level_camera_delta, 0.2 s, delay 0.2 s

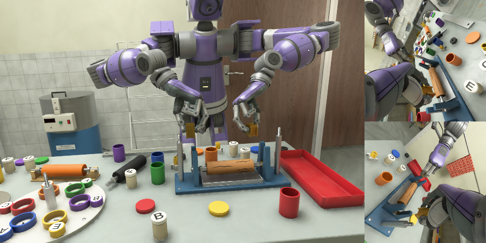R 12 206 650, -1 90 -44, 100 1 1, 18, tips 16 30 124, 24 64 125, 6 64 125, -10 43 56. L 198 233 713, 13 90 -42, 97 -2 25, 19, tips 15 -30 124, 23 -63 125, 6 -63 125, -10 -43 56. Base. Camera 1190, -1 28 96, 100 5 0

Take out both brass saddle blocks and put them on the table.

R482528459500512500485t502527489i498486495m499487494r500500500 L476516523500465501485t502474491i499513496m499512495r500500500 B500500500
